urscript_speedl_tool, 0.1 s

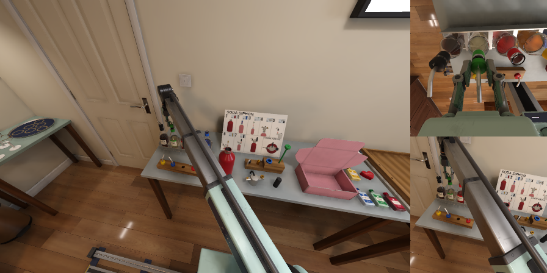R -224 534 745, 0 100 0, 98 0 -18, 28. Camera 756, 0 65 76, 100 0 0

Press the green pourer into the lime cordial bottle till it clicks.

speedl(in_tool([-0.001, 0.000, 0.036, 0.00, 0.00, 0.00]), a=5)
rq_move(255)
